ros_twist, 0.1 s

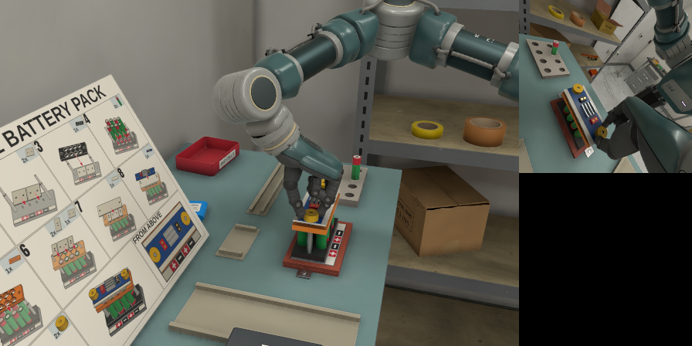R 450 -39 103, 0 1 -100, -85 -53 0, 7, tips 17 31 124, 15 63 125, 7 45 63, -10 43 56, -22 41 51. Base. Camera 289 666 517, 30 -85 -44, -94 -33 0

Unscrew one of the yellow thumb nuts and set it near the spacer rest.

twist: {linear: {x: 0.006, y: -0.003, z: -0.001}, angular: {x: -0.08, y: -0.06, z: 1.06}}
gripper: {position: 0.000}
thumb: {thumb_x: 0.000, thumb_y: 0.000, thumb_z: 0.000}
index: {index_x: 0.000, index_y: 0.000, index_z: 0.000}
middle: {middle_x: 0.000, middle_y: 0.000, middle_z: 0.000}
ring: {ring_x: 0.000, ring_y: 0.000, ring_z: 0.000}
little: {little_x: 0.000, little_y: 0.000, little_z: 0.000}
cmd_vel: {linear: {x: 0.000, y: 0.000}, angular: {z: 0.00}}
